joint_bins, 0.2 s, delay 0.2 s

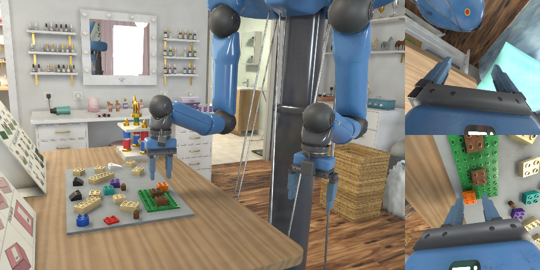R joints 4 -8 120 0 -111 116, 373 -234 70, 0 0 -100, 87 -49 0, 43. L joints 1 -29 137 0 -107 -1, 250 219 78, 0 0 -100, 0 100 0, 94. Torso joints 713. Base. Camera 1091 535 424, -75 -62 -20, -64 77 3

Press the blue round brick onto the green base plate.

126 156 97 128 131 134 118 128 127 129 128 128 128 255 128 128 128 128
